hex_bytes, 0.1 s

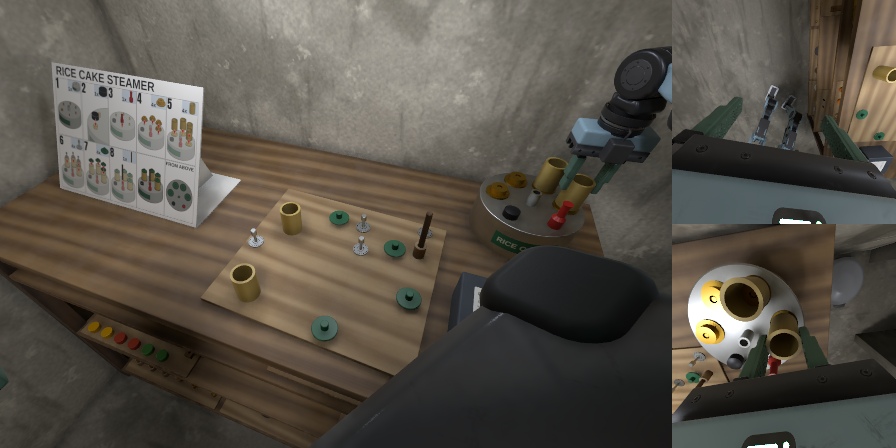R 472 391 499, 0 100 0, 97 0 -25, 42. L -292 245 43, 0 100 0, 61 0 79, 110. Base. Head -36 45. Camera 536, 0 71 71, 100 0 0

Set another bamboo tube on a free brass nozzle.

800800800800800800A77800800800800800800000800800800800800
